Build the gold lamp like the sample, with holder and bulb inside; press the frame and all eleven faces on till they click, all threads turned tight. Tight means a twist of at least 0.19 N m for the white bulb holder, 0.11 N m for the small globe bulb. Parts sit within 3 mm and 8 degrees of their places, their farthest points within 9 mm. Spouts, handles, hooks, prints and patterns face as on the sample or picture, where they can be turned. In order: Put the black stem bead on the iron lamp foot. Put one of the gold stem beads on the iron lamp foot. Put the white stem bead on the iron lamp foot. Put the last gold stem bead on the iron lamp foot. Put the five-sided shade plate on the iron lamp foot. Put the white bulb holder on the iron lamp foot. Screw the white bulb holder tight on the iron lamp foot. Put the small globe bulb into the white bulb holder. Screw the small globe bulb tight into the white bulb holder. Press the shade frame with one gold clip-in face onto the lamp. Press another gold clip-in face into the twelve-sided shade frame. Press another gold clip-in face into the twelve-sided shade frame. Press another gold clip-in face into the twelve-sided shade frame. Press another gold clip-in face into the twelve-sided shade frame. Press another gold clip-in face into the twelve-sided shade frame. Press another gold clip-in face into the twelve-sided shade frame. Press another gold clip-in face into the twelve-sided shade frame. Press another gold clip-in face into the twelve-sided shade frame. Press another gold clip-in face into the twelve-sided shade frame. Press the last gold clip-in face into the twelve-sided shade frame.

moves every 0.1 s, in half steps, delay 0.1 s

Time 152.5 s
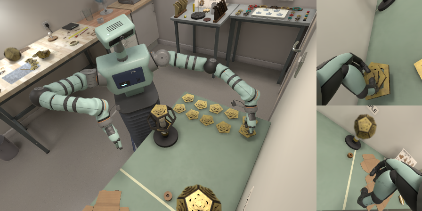C546 R429670359500600500542500409020t514516591i514560592m505537563e345617398 L591716393500600500497500600007t514475590i515448592m505463556e555665479

R538446505500516500500i500498500 L497452503
R537446502500514500500t500501500 L498474501
R535450502498510499500t500503500i500499500
R526462503498506499500t499500500i500499500
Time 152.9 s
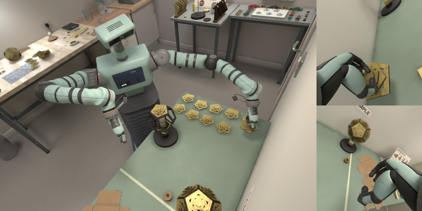C546 R438658360500600500532500405017t514518590i514558591m505537563e356611398 L591707393500600500497500600007t514475590i515448592m505463556e556660480

R515474504t500503499i501496499m500500498
R503486503t500501500i500499500m500500499
R498494501t500503499i500498499
Rt500501500i499502500m500500501
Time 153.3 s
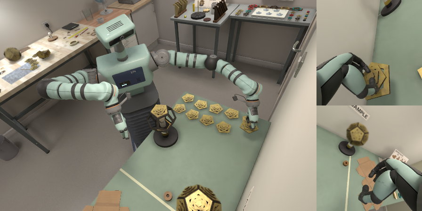C546 R441654360500600500530500405014t514520590i515556591m505537561e360608399 L591707393500600500497500600007t514475590i515448592m505463556e556660480

hold
L498496501
hold
B497502503
B490506511
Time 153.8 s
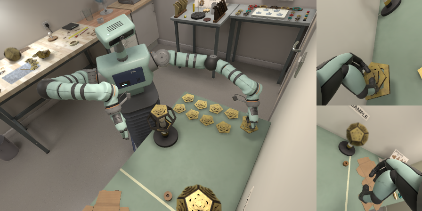C546 R442654360500600500530500405013t514521590i514558591m505537562e360608399 L591707393500600500497500600007t514475590i515448592m505463556e556660480

L498494506 B479513523
B468519534
B459524543
B453528550
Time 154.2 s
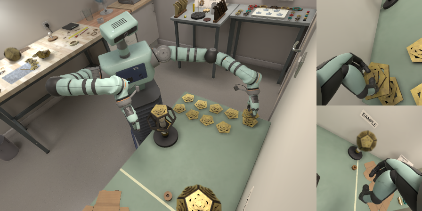C546 R455655374500600500538500407013t514521590i514558591m505537562e369608405 L602707419500600500489500599007t514475590i515448592m505463556e560660500

B449530554
B447531556
B448530555
B452528551
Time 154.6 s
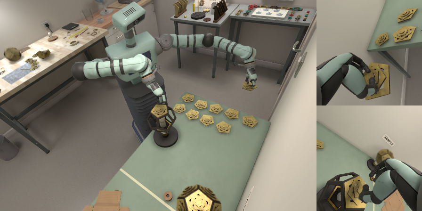C546 R482654409500600500553500415013t514521590i514558591m505537562e391608423 L619707478500600500472500596007t514475590i515448592m505463556e563660547

B458524545
B466520536
B476514525
B488508513
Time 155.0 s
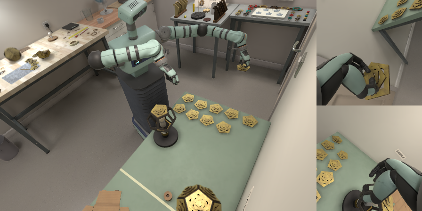C546 R497654437500600499563500422013t514521590i514558591m505537562e406608441 L624707523500600499460501592007t514475590i515448592m505463556e560660587

hold
hold
hold
hold
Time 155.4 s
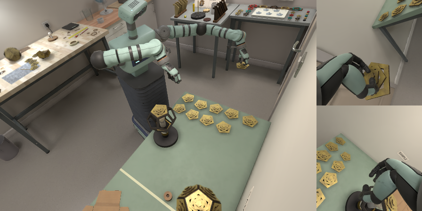C546 R499655438500600500564500423013t514521590i514558591m505537562e409609444 L624708526500600500459500591007t514475590i515448592m505463556e559660593

hold
hold
hold
hold
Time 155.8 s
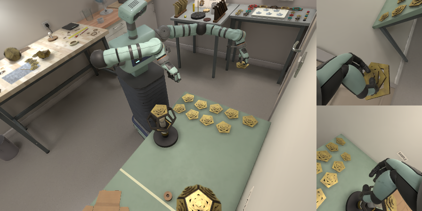C546 R499654440500600500564500423013t514521590i514558591m505537562e409608444 L624707527500600499459500591007t514475590i515448592m505463556e559660594

R501504498
R507512506
R522532517500502500500
R539556524500504500500
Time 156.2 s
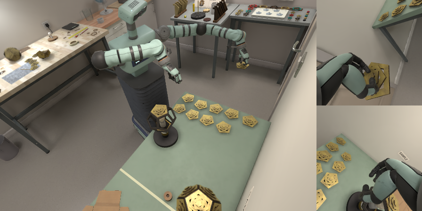C546 R500657440500600500564500423013t514521590i514558591m505537562e410609444 L624707527500600500459500591007t514475590i515448592m505463556e559660594

R550572527500506500500
R558582531500508500500
R559584532501512498500
R558584531501512498500
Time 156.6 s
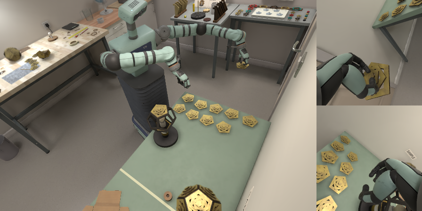C546 R513674446499600500559501420014t514521590i514558591m505537562e424615446 L624707527500600500459500591007t514475590i515448592m505463556e559660594

R556584531499512498500
R556584531499514498500
R556586531501512498500
R554586530501510498500
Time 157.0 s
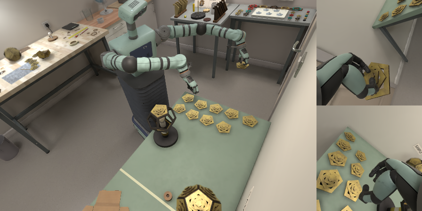C546 R526693453499600500551501414014t514521590i514558591m505537562e442627453 L624707527500600500459500591007t514475590i515448592m505463556e559660594

R550586527498508499500
R543582525499506498500
R527560516
R510536507501502498500
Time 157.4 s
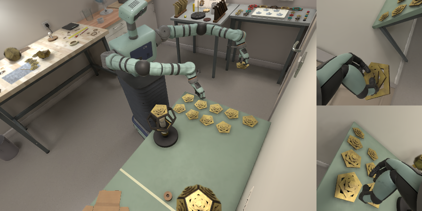C546 R537712459499600500546501411014t514521590i514558591m505537562e455642463 L624707527500600500459500591007t514475590i515448592m505463556e559660594

R501516502
hold
hold
hold
R496504499498500499500
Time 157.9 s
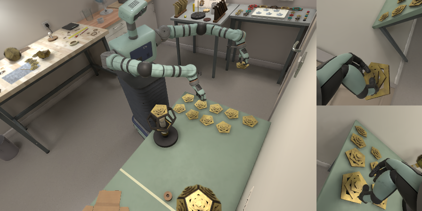C546 R538716459500600501546501411014t514521590i514558591m505537562e457647466 L624707527500600500459500591007t514475590i515448592m505463556e559660594

R496514499
R498526499
R499534498
R497532497
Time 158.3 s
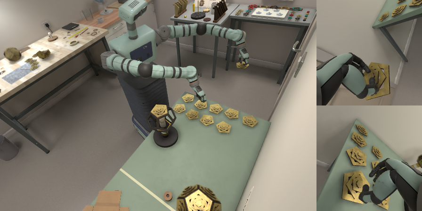C546 R538720459500600500546500411014t514521590i514558591m505537562e458649467 L624707527500600500459500591007t514475590i515448592m505463556e559660594

R496524499
R496516501
R496508501
hold
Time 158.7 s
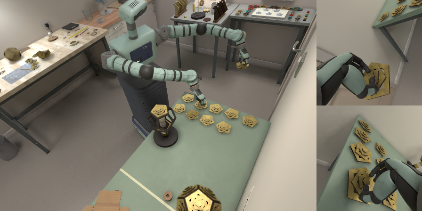C546 R538726459500600500546500411014t514521590i514558591m505537562e458654468 L624707527500600500459500591007t514475590i515448592m505463556e559660594

hold
Rt500502500i500498500
Rt501504500i501496500
Rt501504500
Ri500496500
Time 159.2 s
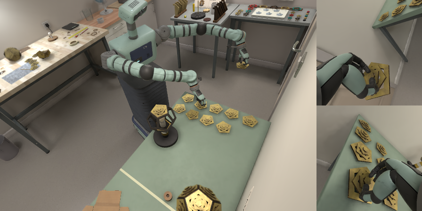C546 R538727459500600500546500411010t514523590i515555591m505537562e458654468 L624707527500600500459500591007t514475590i515448592m505463556e559660594

Rt500502500i500496500
Rt500499500i500499500
Rt500500499i501498499m500500499
Rt500501499m500500497
Rt500502499i500497499
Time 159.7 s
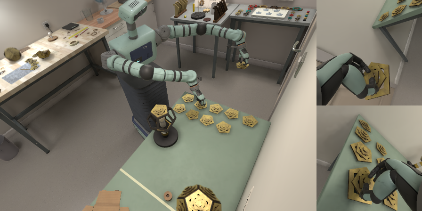C546 R538727459500600500546500411008t515524590i515553591m505537562e458654468 L624707527500600500459500591007t514475590i515448592m505463556e559660594

Rm500500497
Rm500500497
Rt500503499
Rm500500498
